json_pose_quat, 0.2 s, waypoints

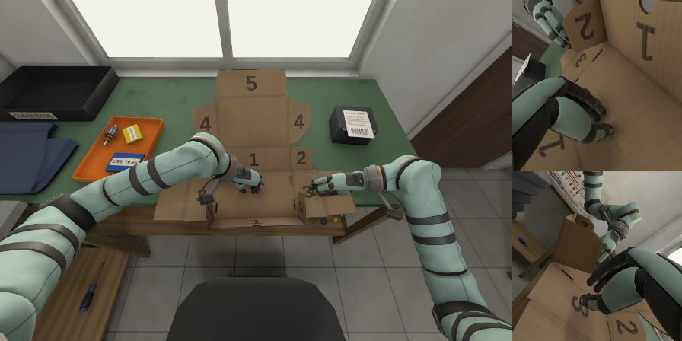R 401 -168 803, 11 46 -88, 5 88 47, 13, tips 13 26 105, 18 52 105, 3 52 105. L 422 20 775, 6 5 -100, -11 99 4, 14, tips 13 -26 105, 18 -52 105, 4 -52 106. Base. Head 0 45. Camera 189 0 1262, 52 0 -85, 0 -100 0
{"right": {"position": [0.401, -0.168, 0.803], "rotation": [0.045, 0.038, 0.969, 0.239], "gripper": 0.013, "thumb": [0.013, 0.026, 0.105], "index": [0.018, 0.052, 0.105], "middle": [0.003, 0.052, 0.105]}, "left": {"position": [0.422, 0.020, 0.775], "rotation": [0.034, -0.056, 0.998, 0.024], "gripper": 0.014, "thumb": [0.013, -0.026, 0.105], "index": [0.018, -0.052, 0.105], "middle": [0.004, -0.052, 0.106]}, "base": [0.000, 0.000, 0.000], "head": [0.000, 0.788]}

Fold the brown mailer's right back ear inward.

{"right": {"position": [0.443, -0.193, 0.803], "rotation": [-0.017, 0.162, 0.968, 0.189], "gripper": 0.014, "thumb": [0.014, 0.026, 0.105], "middle": [0.003, 0.052, 0.106]}, "left": {"position": [0.422, 0.021, 0.769], "rotation": [0.031, -0.055, 0.998, 0.027], "gripper": 0.017, "thumb": [0.012, -0.026, 0.104], "index": [0.019, -0.060, 0.108], "middle": [0.003, -0.052, 0.106]}}
